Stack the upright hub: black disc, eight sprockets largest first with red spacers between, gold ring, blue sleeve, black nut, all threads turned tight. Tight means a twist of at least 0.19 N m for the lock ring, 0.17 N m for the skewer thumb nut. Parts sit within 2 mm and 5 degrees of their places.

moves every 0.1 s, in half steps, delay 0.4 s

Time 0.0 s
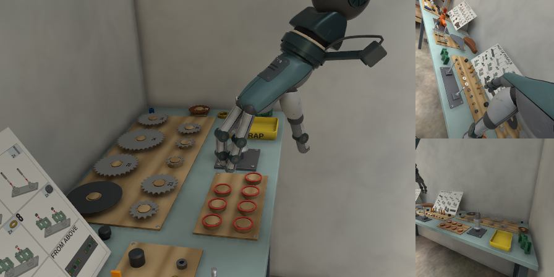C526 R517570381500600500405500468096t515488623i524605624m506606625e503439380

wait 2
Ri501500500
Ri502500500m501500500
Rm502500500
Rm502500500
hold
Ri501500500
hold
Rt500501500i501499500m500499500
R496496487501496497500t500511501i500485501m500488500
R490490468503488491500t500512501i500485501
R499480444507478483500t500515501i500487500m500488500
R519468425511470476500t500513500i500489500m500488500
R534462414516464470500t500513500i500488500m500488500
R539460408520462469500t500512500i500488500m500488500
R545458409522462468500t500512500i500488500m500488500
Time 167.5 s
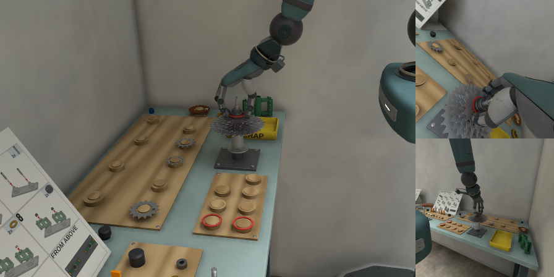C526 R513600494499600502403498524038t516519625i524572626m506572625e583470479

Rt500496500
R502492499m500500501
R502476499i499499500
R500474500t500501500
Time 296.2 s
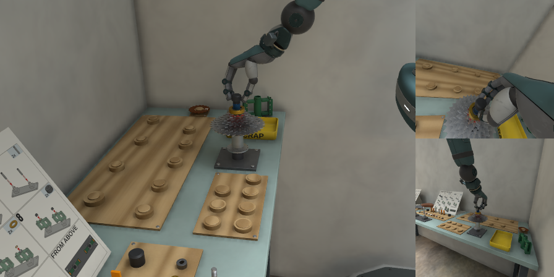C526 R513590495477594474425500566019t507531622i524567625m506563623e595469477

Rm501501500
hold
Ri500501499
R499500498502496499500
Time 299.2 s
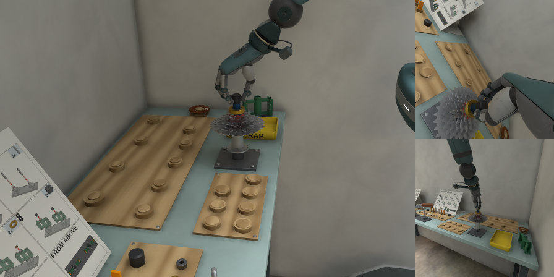C526 R513590493500599517400500501017t515529624i524560625m506562624e595469475

R498500507475536501500t505529489
R500500508476536505500
R500500508477536507500
R501500510477536507500
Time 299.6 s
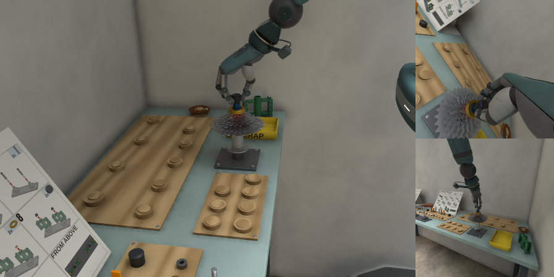C526 R513590493501599512400500508015t513530624i525559625m505562624e595469475

R502500508485524505500
Rt508529488i496488495
hold
hold
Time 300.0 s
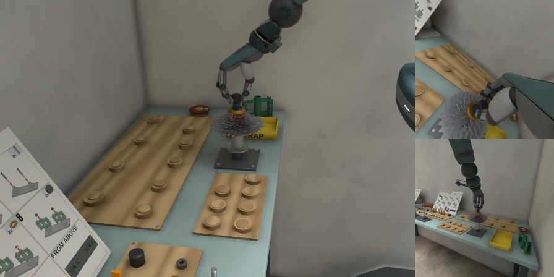C526 R513590494497600492407500536015t512530624i525558625m505562624e595469476

R500500508495510504500
R503500510489518505500
R504500511488522508500t510528489m501486495
R504502511488522508500
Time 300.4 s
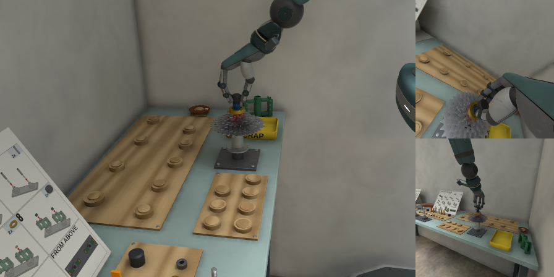C526 R513590493496599490408501540015t511531624i524558625m505562624e595469476

R505502511491514505500
hold
R502502506i497484494
hold
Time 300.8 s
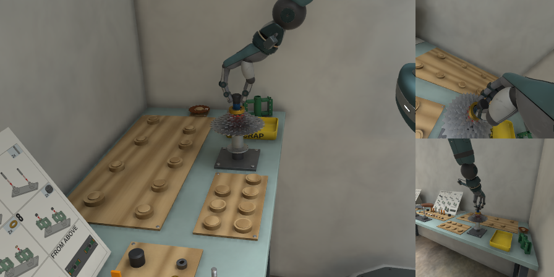C526 R513590494490598484413500550015t512531624i524559625m506562624e595469477

R502502506498502501500
R504502505491514505500t510529488
R504502507485524511500
R504502507488518508500
hold
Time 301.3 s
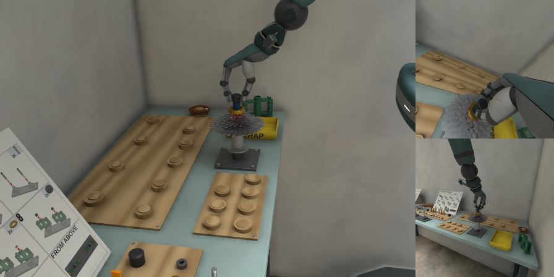C526 R513590494488598482416500554015t513530624i524560625m507562625e595469477

Rt512528489i496484493
hold
Rt510522493i497487495m498490496
Rt503508498i500495499m499496499
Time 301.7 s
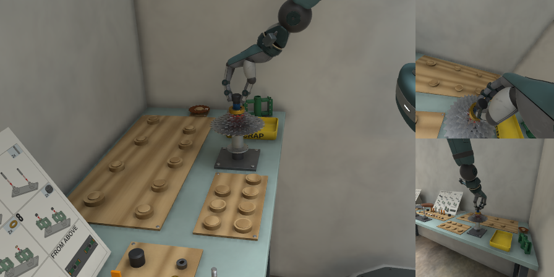C526 R513590494481595476422500563015t512531624i524560626m507562625e595469477

Rt500499500i501501500m500501500
Rt500497500i500503500m501503500
Rt500495500i500505500m501505500
Rt502484500i500515499m500517500
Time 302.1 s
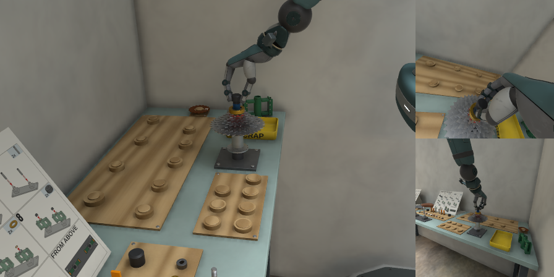C526 R513590494481595476422500563016t512530624i524560626m507562625e595469477

Rt503479500i499525499m500519500
Rt503485500i499519499
Ri499509500m499507500
Rt501499500
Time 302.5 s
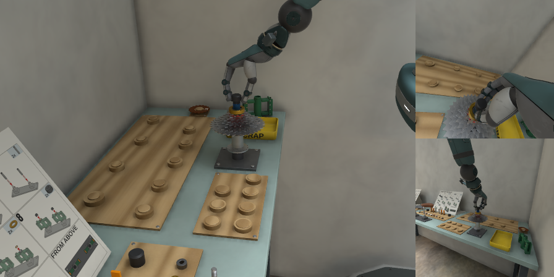C526 R513590495481595476422500563024t512526624i525564626m507566625e595469477

hold
hold
hold
hold
hold
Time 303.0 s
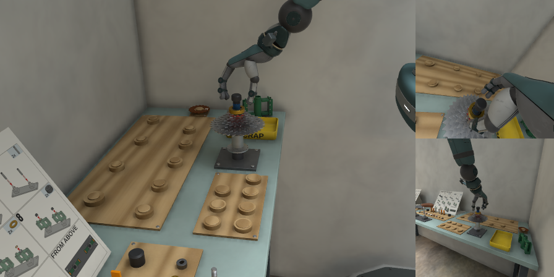C526 R513590495481595476422500563060t515509624i524585625m506584625e595469477

hold
R500496500
R500480500
R500460500502498499500
R494448500508488498500
R483444499515478493500
R475448499522468489500
R472454498524464488500
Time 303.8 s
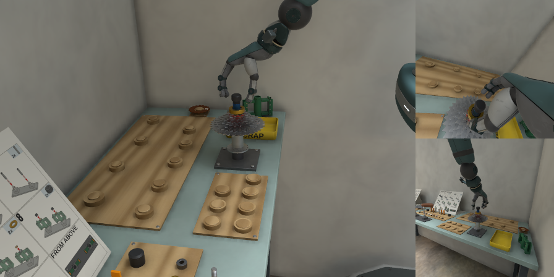C526 R513588495481595476422500563060t515509624i524584625m506584625e597468477

R474460498524464488500
R477464499522468489500
R482472497517474493500
R487480498511482495500
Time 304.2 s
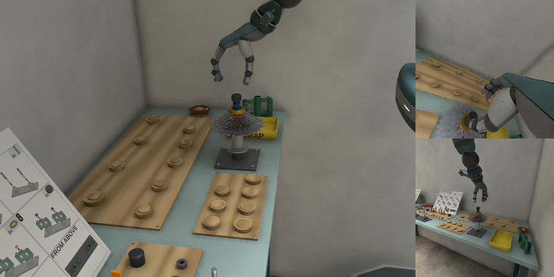C526 R510577495490598486412498548060t515509624i524584625m506584625e604466474

R493488498
R497496499502498499500
R500500500
hold
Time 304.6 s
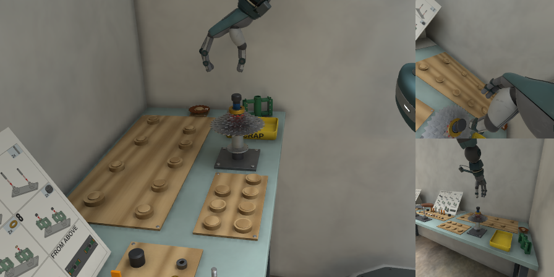C526 R506570495499600499404499528060t515509624i524584625m506584625e604465474

hold
hold
hold
hold
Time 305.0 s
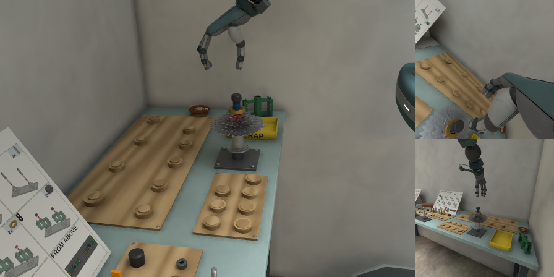C526 R505569495499600500403499525060t515509624i524584625m506584625e604465474

hold
hold
hold
hold
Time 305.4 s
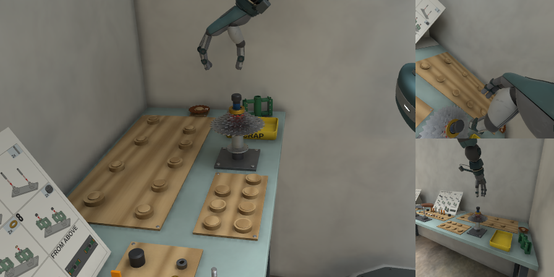C526 R505569495499600500403499526060t515509624i524584625m506584625e604465474

hold
hold
hold
hold
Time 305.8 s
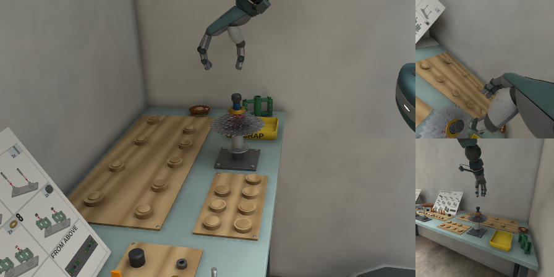C526 R505569495499600500403499526060t515509624i524584625m506584625e604465474

done
